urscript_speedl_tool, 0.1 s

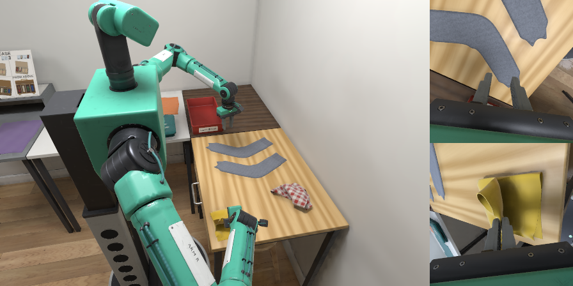R 61 870 604, -14 78 60, 13 62 -77, 4. L 63 755 1114, 0 100 1, -87 1 -50, 33. Base. Camera 1739, 0 62 79, 100 1 0

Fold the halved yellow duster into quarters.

speedl(in_tool([-0.002, 0.136, 0.045, 0.14, 0.04, -0.03]), a=5) # right
rq_move(248) # right
speedl(in_tool([0.000, 0.000, 0.000, 0.00, 0.00, 0.00]), a=5) # left
rq_move(179) # left
set_base([0.000, 0.000, 0.00])
